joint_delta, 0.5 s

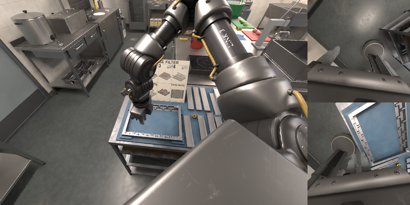R joints 118 23 -126 132 -55 4 -24, 402 -186 227, 0 0 -100, 59 -81 0, 14. L joints -28 125 23 116 -68 23 136, 418 476 325, 0 0 -100, 0 -100 0, 110. Torso joints 906. Base. Head -35 48. Camera 115 -44 700, 55 -38 -74, -57 -82 0

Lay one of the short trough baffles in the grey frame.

R407666509544415401608500 L498500500501501498501500 T501 B500500500
